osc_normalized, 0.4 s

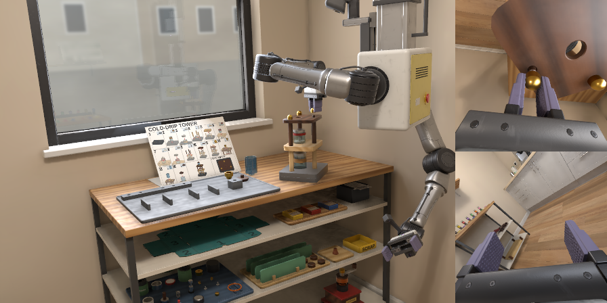R -97 238 682, -7 100 5, 85 8 -52, 94. L 377 -96 1110, 0 0 -100, 90 -44 0, 20. Base. Camera -512 1635 1344, 62 -76 -21, -78 -62 -6

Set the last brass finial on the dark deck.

[0.000, 0.000, 0.000, 0.000, 0.000, 0.000, -1.00, 0.000, -0.003, -0.122, 0.000, 0.000, 0.000, 1.00, 0.000, 0.000, 0.000]
